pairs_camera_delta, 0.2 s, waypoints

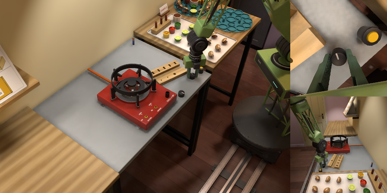R 260 -109 1726, 0 70 72, 98 -15 14, 34. Base. Camera 1998, 0 -69 -72

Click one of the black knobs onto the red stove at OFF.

position x=+0 y=+0 z=+0 rotation rx=+0.4 ry=-0.6 rz=+0.0 grip=-12 | base forward=+0 left=+0 turn_left=+0.0
